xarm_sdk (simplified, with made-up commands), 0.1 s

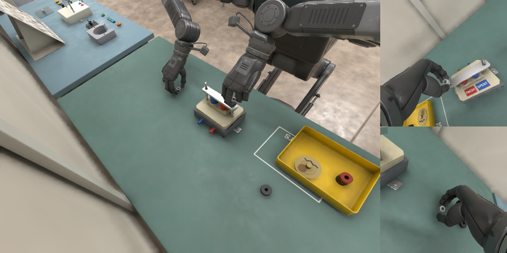R 474 -224 15, 0 0 -100, 100 -1 0, 27, tips 15 26 124, 23 68 125, 6 67 125, -10 40 66, -21 39 60. L 470 57 149, 0 0 -100, -100 1 0, 9, tips 15 -34 124, 24 -59 125, 6 -57 125, -10 -42 56, -22 -42 51. Base. Camera 795 287 606, -31 -47 -83, -71 69 -13
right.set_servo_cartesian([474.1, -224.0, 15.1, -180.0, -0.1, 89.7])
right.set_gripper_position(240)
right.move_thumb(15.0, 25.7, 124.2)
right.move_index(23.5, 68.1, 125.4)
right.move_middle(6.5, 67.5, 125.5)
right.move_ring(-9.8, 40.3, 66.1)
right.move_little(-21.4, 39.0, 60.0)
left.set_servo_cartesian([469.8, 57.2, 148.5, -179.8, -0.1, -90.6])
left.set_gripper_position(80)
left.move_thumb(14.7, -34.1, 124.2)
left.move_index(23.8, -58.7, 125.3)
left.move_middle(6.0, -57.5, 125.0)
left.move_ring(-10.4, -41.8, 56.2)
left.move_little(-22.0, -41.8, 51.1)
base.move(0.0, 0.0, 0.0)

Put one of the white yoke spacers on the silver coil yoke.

right.set_servo_cartesian([474.7, -223.0, 15.8, -180.0, 0.4, 89.2])
right.set_gripper_position(238)
right.move_thumb(15.5, 26.4, 124.4)
right.move_index(24.0, 68.3, 125.4)
right.move_ring(-9.9, 41.0, 66.1)
right.move_little(-21.1, 39.8, 59.3)
left.set_servo_cartesian([469.6, 57.4, 148.8, -179.8, -0.1, -90.6])
left.set_gripper_position(0)
left.move_thumb(15.8, -44.8, 121.1)
left.move_index(22.5, -52.0, 123.1)
left.move_middle(5.8, -54.0, 123.0)
left.move_ring(-10.6, -42.1, 56.0)
left.move_little(-21.4, -41.0, 51.3)
base.move(-0.1, 0.0, 0.0)
